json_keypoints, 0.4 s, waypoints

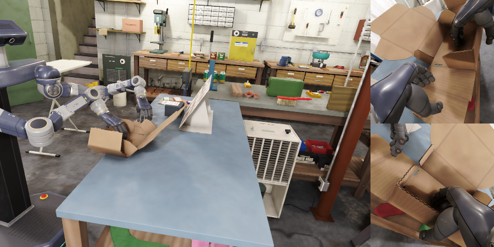R 511 156 16, 2 1 -100, 100 5 2, 72, tips 15 3 125, 21 89 125, 4 91 124, -12 85 121, -27 86 109. L 556 345 38, -1 -14 -99, -73 68 -9, 50, tips 15 -14 124, 21 -79 125, 4 -80 125, -12 -80 122, -27 -82 109. Base. Camera 1120 -826 575, -23 90 -38, 96 27 7
{"right": {"points": [508.9, 155.0, 135.5, 465.4, 153.7, 14.6, 557.2, 158.4, 16.5], "thumb": [15.2, 3.0, 124.9], "index": [20.9, 88.6, 124.8], "middle": [3.9, 91.0, 124.1], "ring": [-12.2, 84.7, 121.3], "little": [-26.9, 86.2, 109.2]}, "left": {"points": [558.0, 362.3, 156.3, 530.8, 368.9, 34.5, 581.8, 321.4, 40.6], "thumb": [15.0, -14.3, 124.2], "index": [21.2, -78.8, 125.1], "middle": [4.0, -79.8, 124.9], "ring": [-12.0, -80.0, 121.7], "little": [-27.1, -82.1, 109.0]}, "base": [0.0, 0.0, 0.000]}

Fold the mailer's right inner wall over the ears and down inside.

{"right": {"points": [510.1, 153.3, 126.2, 465.0, 151.9, 6.2, 555.5, 156.5, 6.3], "thumb": [15.3, 3.5, 124.9], "index": [20.9, 88.1, 124.9], "middle": [4.0, 90.0, 125.8], "ring": [-12.2, 84.5, 121.3], "little": [-27.0, 86.2, 109.1]}, "left": {"points": [585.9, 363.7, 154.9, 547.7, 370.5, 36.2, 609.2, 338.4, 34.8], "thumb": [15.2, -14.0, 124.2], "index": [21.3, -80.1, 125.0], "middle": [3.9, -80.9, 124.9], "ring": [-12.1, -80.1, 121.7], "little": [-27.1, -81.9, 109.0]}, "base": [-0.3, 0.0, 0.000]}
